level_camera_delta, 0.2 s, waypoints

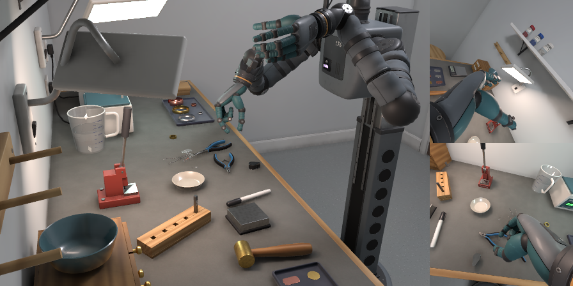R 55 504 1230, 20 91 -37, -98 18 -9, 13, tips 15 26 124, 16 65 125, 6 44 74, -10 40 66, -21 39 59. L 96 178 980, -99 15 9, 7 -10 99, 96, tips 15 12 123, 21 -106 124, 4 -106 125, -13 -107 122, -28 -104 102. Camera 617, 0 41 91, 100 0 0

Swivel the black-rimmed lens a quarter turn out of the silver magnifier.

R523530481520492494493t500501500i500501500m500500501r500500501l500500501 L500500500500500500500
